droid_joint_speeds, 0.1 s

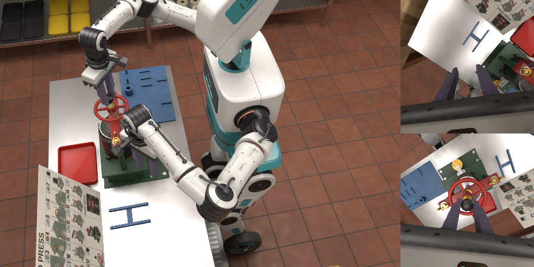R joints 119 10 -94 66 116 -103 -84, 488 -38 370, 0 -1 -100, 61 80 -1, 30. L joints 116 50 -92 110 112 -101 -75, 400 220 304, 0 0 -100, 69 -72 0, 47. Torso joints 388. Base. Camera 388 879 1409, -13 -56 -82, -98 22 1

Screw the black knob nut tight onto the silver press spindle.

[-0.08, 0.05, -0.01, 0.16, -0.05, 0.10, 0.09, 0.83, 0.00, -0.01, 0.00, -0.01, 0.00, 0.00, 0.00, 0.64, 0.000, 0.000, 0.000, 0.00]
